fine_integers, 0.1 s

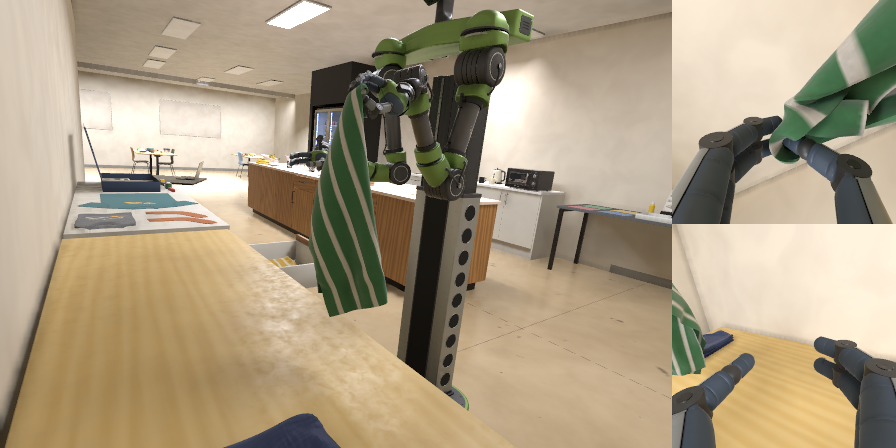R 498 -152 1241, 92 37 -14, 38 -92 8, 59, tips 0 -38 145, 12 38 146, -12 37 146. L 612 306 1431, 100 10 0, -6 57 -82, 0, tips 0 6 141, 12 -9 145, -12 -9 144. Base. Camera 1131 1012 1309, -56 -81 -21, -83 55 7
49815,-15203,124128,-21720,-5189,-19219,5873,0,-3838,14541,1151,3768,14638,-1151,3722,14638,61157,30643,143097,-8156,13918,-6717,0,0,646,14122,1152,-945,14502,-1151,-867,14420,0,0,0

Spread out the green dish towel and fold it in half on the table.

49808,-15200,124128,-21722,-5184,-19212,5935,0,-3829,14544,1152,3773,14643,-1151,3759,14641,61196,30231,143110,-8130,13943,-6748,0,0,-1148,13166,1151,743,13755,-1151,769,13629,0,-6,1
